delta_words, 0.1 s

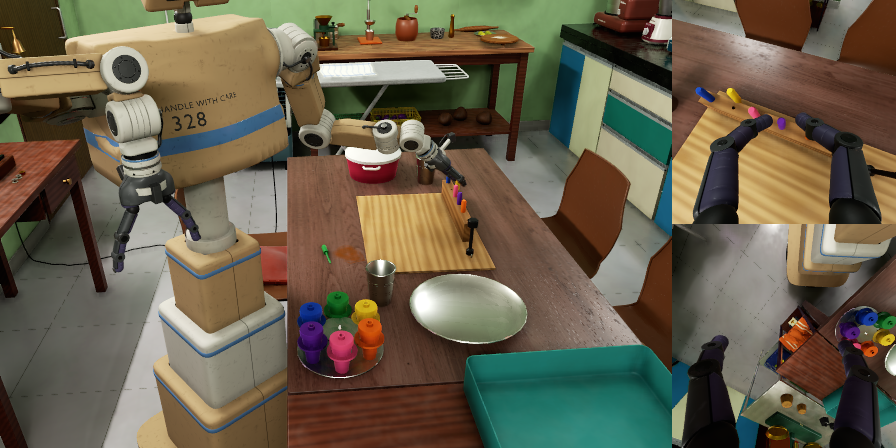R -322 521 883, 0 100 0, 74 0 68, 126, tips 0 -74 146, 0 74 147. L 349 729 1607, 64 71 29, 43 -2 -90, 26, tips 0 22 146, 0 -21 146. Base. Camera 882, -1 48 88, 100 2 0

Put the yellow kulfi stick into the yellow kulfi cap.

R right 0 tipaway 0 L right 12 down 5 away 49 ccw 9 tipleft 1 open 1t500500500i500500500
